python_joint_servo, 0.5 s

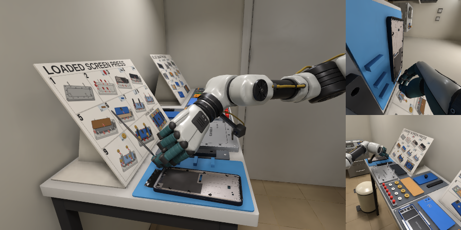R joints 14 54 88 62 -35 -75, 575 -565 29, 62 -52 -59, 64 77 1, 0, tips 14 41 123, 23 52 125, 6 53 124, -10 43 56, -22 42 51. Torso joints 273. Base. Camera 731 -255 240, -51 -80 -31, -83 55 -6
arm.servo_j([0.238, 0.949, 1.528, 1.081, -0.609, -1.311])
arm.gripper.move(0.000)
arm.move_thumb(0.014, 0.041, 0.123)
arm.move_index(0.023, 0.052, 0.125)
arm.move_middle(0.006, 0.053, 0.124)
arm.move_ring(-0.010, 0.043, 0.056)
arm.move_little(-0.022, 0.042, 0.051)
torso.move(0.273)
base.move(0.000, 0.000, 0.000)

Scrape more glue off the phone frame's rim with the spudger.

arm.servo_j([0.239, 0.944, 1.514, 1.092, -0.604, -1.332])
arm.move_thumb(0.018, 0.053, 0.119)
arm.move_index(0.022, 0.045, 0.122)
arm.move_middle(0.005, 0.048, 0.122)
arm.move_little(-0.021, 0.042, 0.051)
